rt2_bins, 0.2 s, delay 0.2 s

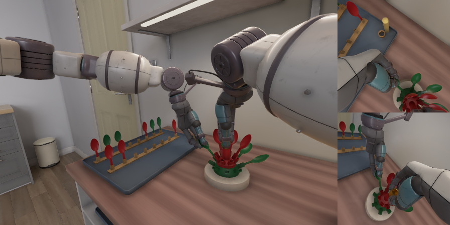R 784 50 128, 0 0 -100, 91 42 0, 17, tips 21 39 153, 33 76 154, 8 77 154. L 821 155 79, -18 -75 -63, -37 -54 75, 0, tips 21 -52 152, 33 -66 154, 7 -63 154. Base. Camera 348 -147 323, 70 68 -23, 68 -73 -7

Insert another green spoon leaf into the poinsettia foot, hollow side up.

0 128 128 128 128 128 128 251 128 128 128 128 128 128 128 128 128 126 124 125 128 128 127 255 128 128 128 128 128 128 128 128 128 128 128 128
